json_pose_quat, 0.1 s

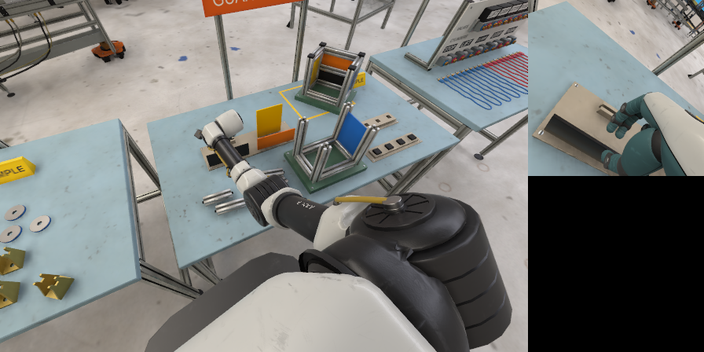R 649 -263 111, 0 0 -100, 98 -21 0, 23, tips 15 28 124, 24 66 125, 7 66 125, -10 40 66, -22 39 59. Base. Head -35 55. Camera 52 -45 766, 47 -33 -82, -57 -82 0
{"arm": {"position": [0.649, -0.263, 0.111], "rotation": [0.001, -0.777, -0.629, 0.001], "gripper": 0.023, "thumb": [0.015, 0.028, 0.124], "index": [0.024, 0.066, 0.125], "middle": [0.007, 0.066, 0.125], "ring": [-0.010, 0.040, 0.066], "little": [-0.022, 0.039, 0.059]}, "base": [0.000, 0.000, 0.000], "head": [-0.609, 0.959]}

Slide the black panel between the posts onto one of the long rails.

{"arm": {"position": [0.649, -0.265, 0.110], "index": [0.023, 0.066, 0.125], "little": [-0.021, 0.039, 0.059]}, "base": [0.000, 0.000, -0.001], "head": [-0.608, 0.959]}
